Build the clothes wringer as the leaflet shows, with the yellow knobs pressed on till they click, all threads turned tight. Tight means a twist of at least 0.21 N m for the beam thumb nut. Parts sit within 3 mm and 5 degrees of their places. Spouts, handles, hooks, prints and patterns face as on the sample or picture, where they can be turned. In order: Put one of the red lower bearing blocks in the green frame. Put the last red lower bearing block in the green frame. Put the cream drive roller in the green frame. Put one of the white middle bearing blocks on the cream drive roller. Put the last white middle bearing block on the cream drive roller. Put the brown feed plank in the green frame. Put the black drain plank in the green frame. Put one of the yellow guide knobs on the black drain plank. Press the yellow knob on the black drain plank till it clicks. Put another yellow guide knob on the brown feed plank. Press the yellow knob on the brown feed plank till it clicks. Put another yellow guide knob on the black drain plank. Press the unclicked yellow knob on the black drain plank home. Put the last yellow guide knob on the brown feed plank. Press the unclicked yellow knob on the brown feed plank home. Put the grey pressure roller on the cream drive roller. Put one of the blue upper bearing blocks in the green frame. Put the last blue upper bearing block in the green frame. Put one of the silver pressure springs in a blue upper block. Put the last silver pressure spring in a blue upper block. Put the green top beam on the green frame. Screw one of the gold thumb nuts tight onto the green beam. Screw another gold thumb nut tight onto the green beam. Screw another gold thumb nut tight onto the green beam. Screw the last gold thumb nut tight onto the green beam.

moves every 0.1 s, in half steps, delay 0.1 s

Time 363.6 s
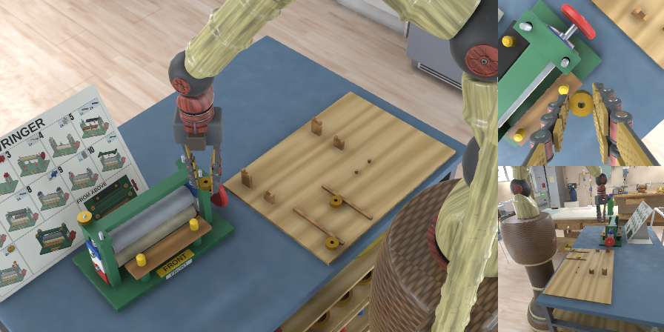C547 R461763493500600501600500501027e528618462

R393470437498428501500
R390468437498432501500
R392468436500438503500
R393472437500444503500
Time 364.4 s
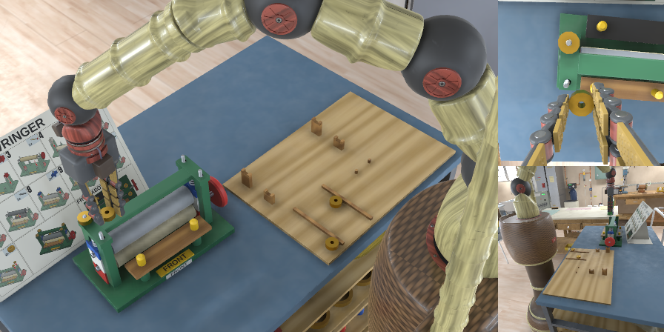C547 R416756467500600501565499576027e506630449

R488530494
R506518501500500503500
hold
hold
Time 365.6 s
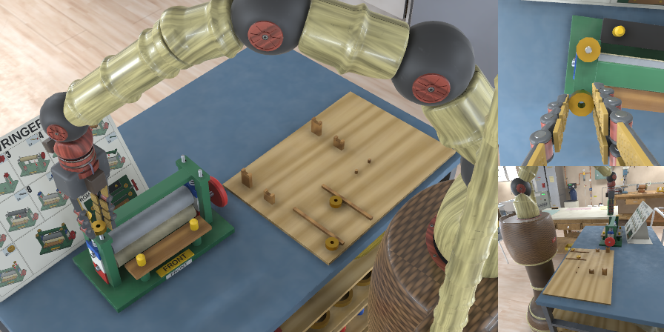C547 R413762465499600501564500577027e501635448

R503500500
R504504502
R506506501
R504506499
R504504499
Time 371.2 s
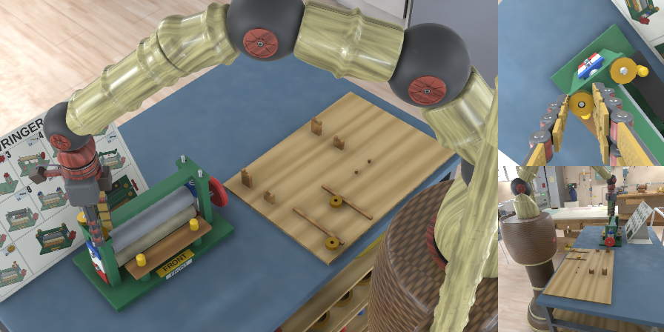C547 R413767465499600501492499600030e499639449

R503492500500402500500
R504492499500384500500
R506494501500380500500
R503496500500380500500
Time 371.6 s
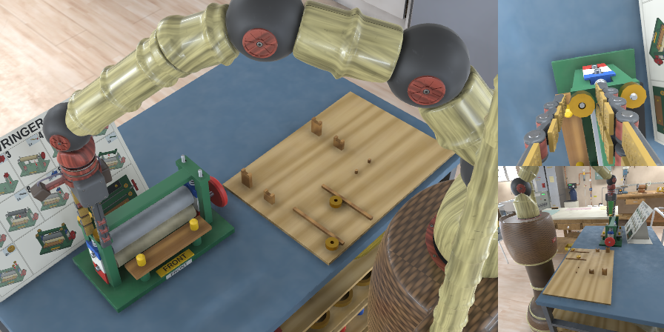C547 R413767465499600501435499576035e499638449

R503496500500380500500
R503496500500380500500
R503496500500380500500
R503496500500380500500
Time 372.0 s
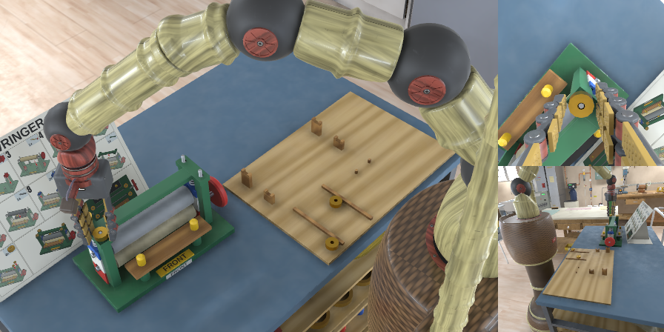C547 R413767465499600500401499487035e499638449

R504496499500382500500
R504496499503382500500
R503494500503380500500
R503494500500380500500
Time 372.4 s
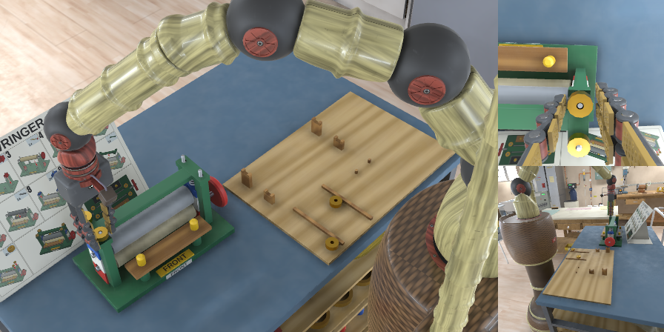C547 R413767465499600501437500422035e500638449

R503496500500380500500
R506498501502380499500
R504496499502380499500
R504496499500380500500
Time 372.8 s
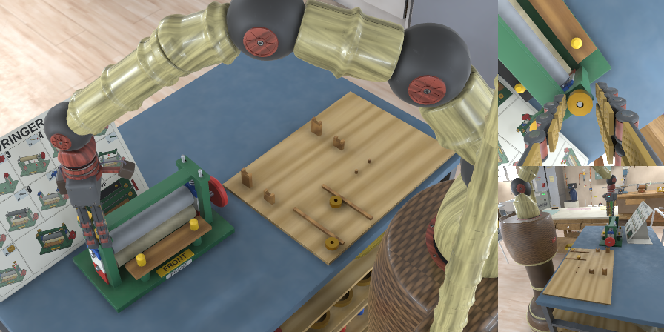C547 R413767465499600501531501405035e499638449

R503496500500380500500
R503496500500382500500
R503494500501382502500
R503496500501380502500
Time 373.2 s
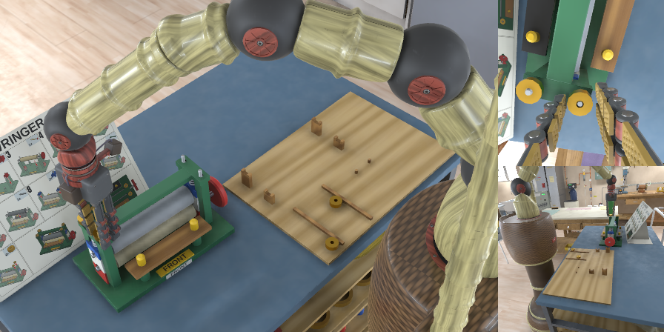C547 R413767465499600500589501454035e499638449

R504496499502380499500
R504496499502380499500
R503496500500380500500
R503496500500380500500
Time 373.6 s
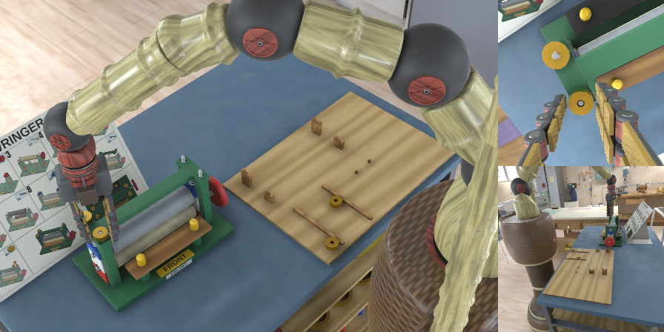C547 R413767465499600500592500539035e499638449

R503496500500388500500
R504496499501430502500
R504496499501474502500
R504496499500496500500
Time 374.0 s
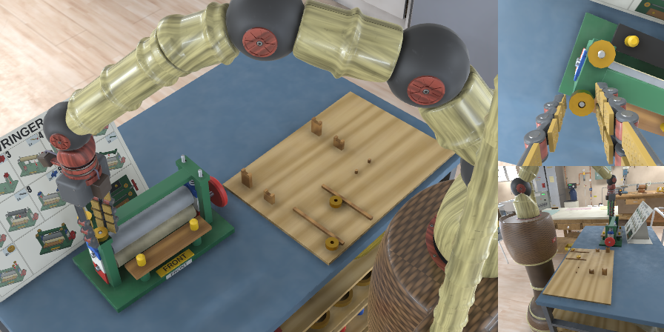C547 R413767465499600501540500591035e500638449

hold
R503496500
R503496500500500500483
R503496500500502500500
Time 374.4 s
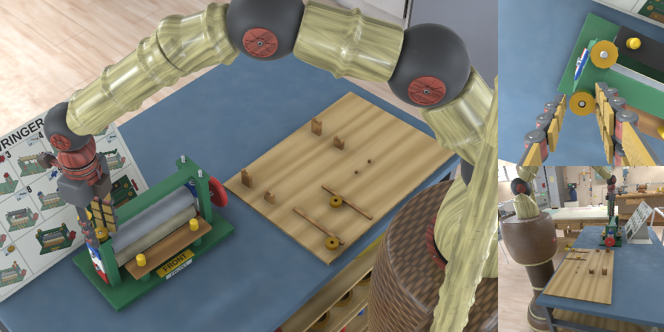C547 R413767465499600500540500592035e499638449

R504496499500504500500
R504496499500512500500
R504496499501526502500
R503496500500562503500
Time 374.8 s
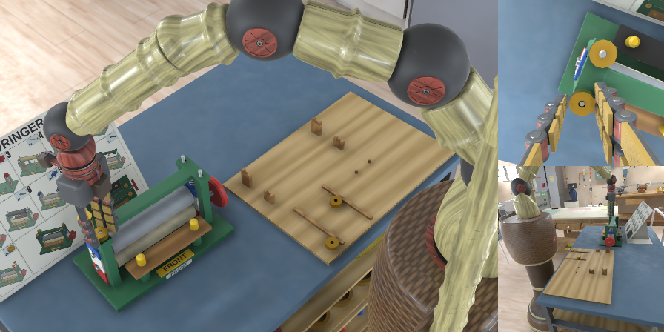C547 R413767465499600500544500590031e499638449

R502496499498598501500
R503494500498616501500
R503494500498620501500
R504494499498620501500
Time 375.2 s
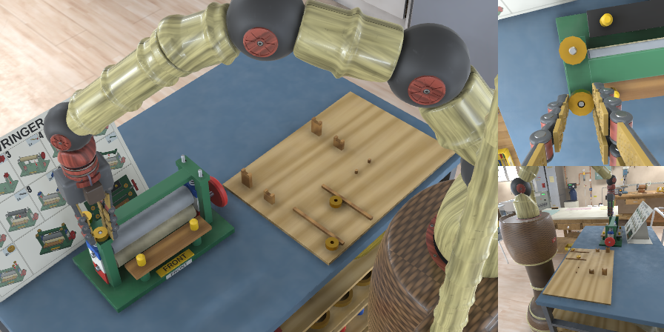C547 R413767465499600501588501547027e499638449

R504494499498620501500
R504494499498620501500
R504494499498620501500
R504494499498620501500
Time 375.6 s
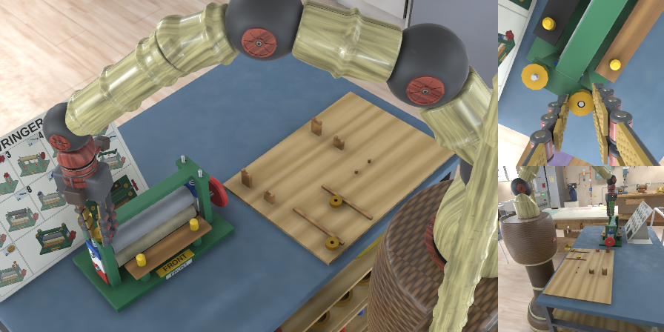C547 R413767465499600501593501462027e499638449

R506494498500620503500
R506494498500620503500
R506494498498620501500
R506494498498620501500
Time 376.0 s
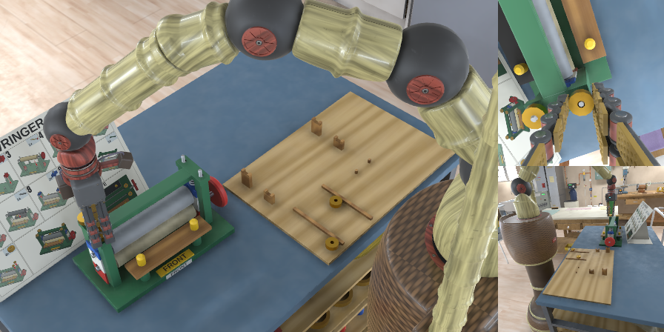C547 R412767465499600501529501404027e500638449

R505494496498620501500
R505494496498620501500
R505494496498620501500
R505494496498620501500
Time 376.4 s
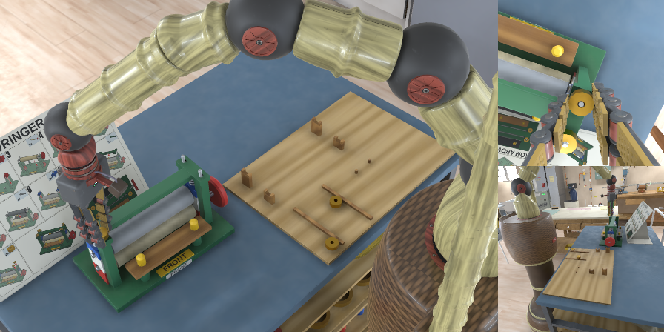C547 R413767465499600501445500417027e500638449

R505494496498620501500
R505494496497620503500
R505496496497620503500
R503494495497620503500
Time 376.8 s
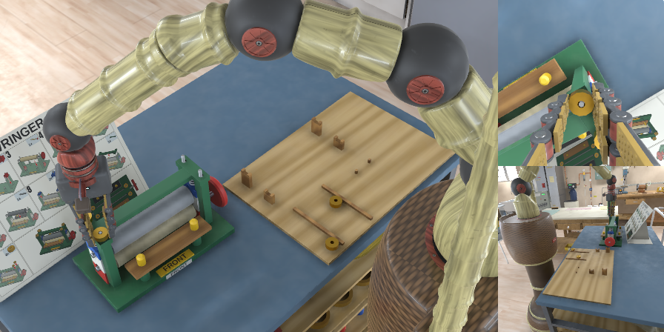C547 R413768465500600501400500501027e499638449

R502494496498620501500
R502494496500620503500
R502494496500618503500
R502494496500618503500
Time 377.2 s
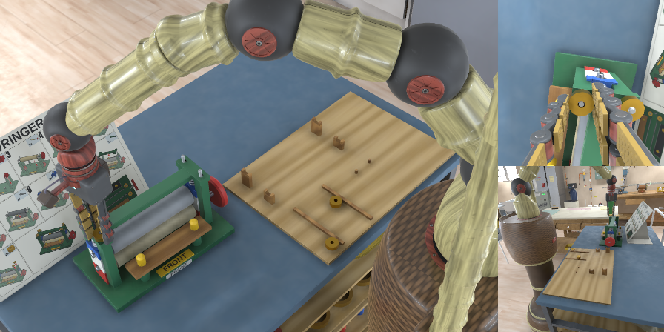C547 R413768465500600501429499570027e499638449

R503494497500612503500
R503494497500572503500
hold
R502494499498504501500
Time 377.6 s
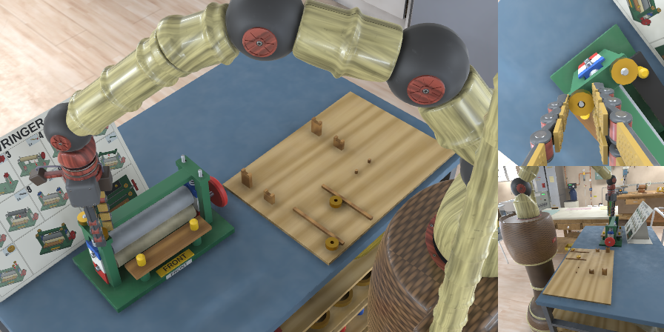C547 R413768465499600501494499600027e499638449

hold
hold
R503494497500498500510
R503494497500496500508
